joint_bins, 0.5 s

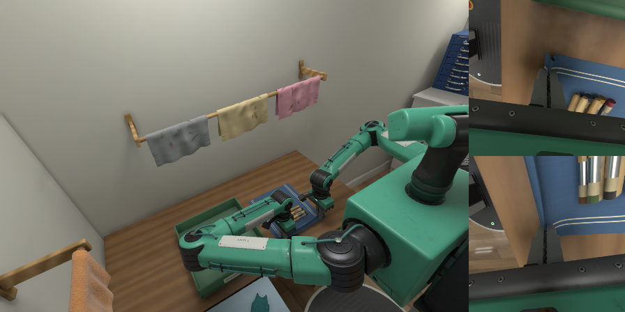R joints 80 24 -101 122 79 -81 11, 376 -26 817, -9 0 -100, 100 -2 -9, 2. L joints 78 49 -100 131 76 -82 -7, 379 179 817, -9 0 -100, 100 -2 -9, 2. Torso joints 592. Base. Camera -103 559 1730, 74 -32 -60, -48 -87 -13

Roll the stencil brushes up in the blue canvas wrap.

127 131 142 101 176 121 92 7 133 121 138 97 181 115 98 7 128 128 128 128
